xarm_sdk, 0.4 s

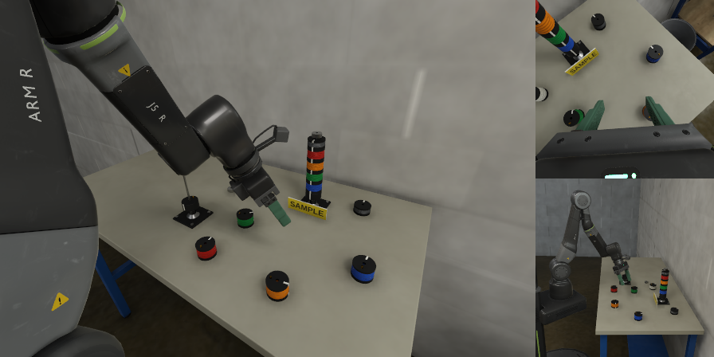R 393 -248 163, 12 -44 -89, -97 -25 0, 74. Camera -37 -194 481, 87 -8 -49, -11 -99 -4
arm.set_servo_cartesian([393.0, -247.8, 162.9, -179.8, -27.1, -75.6])
arm.set_gripper_position(572)

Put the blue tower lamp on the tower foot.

arm.set_servo_cartesian([367.5, -323.4, 121.3, -180.3, -33.6, -91.7])
